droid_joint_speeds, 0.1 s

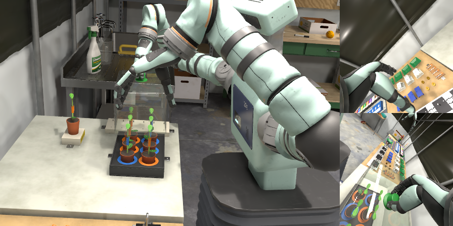R joints 54 75 -1 122 145 -111 36, 378 -231 317, 1 0 -100, 48 88 1, 17, tips 12 23 104, 18 52 105, 3 54 105. L joints 111 97 -56 113 139 -116 84, 409 303 434, 0 0 -100, -100 0 0, 81, tips 13 10 103, 18 -89 104, 3 -90 105. Torso joints 241. Base. Camera 469 969 704, -14 -91 -40, -99 13 7

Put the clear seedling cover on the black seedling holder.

[-0.66, -0.32, 0.20, 0.29, -0.50, 0.10, -0.18, 0.97, 0.000, 0.000, 0.000, 0.000, 0.000, 0.000, 0.000, 0.000, 0.000, 0.01, 0.00, 0.00, 0.00, 0.01, -0.01, 0.00, 0.00, 0.000, 0.000, 0.000, 0.000, 0.000, 0.000, 0.000, 0.000, 0.000, -0.001, 0.000, 0.000, 0.00]
